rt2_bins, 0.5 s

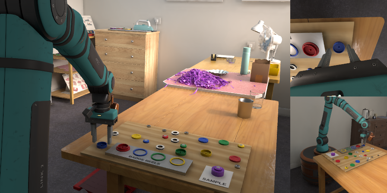R 685 76 38, -1 0 -100, 0 100 0, 49. Camera -244 -292 508, 94 21 -29, 22 -97 3

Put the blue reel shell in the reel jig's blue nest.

0 127 128 125 127 127 128 141
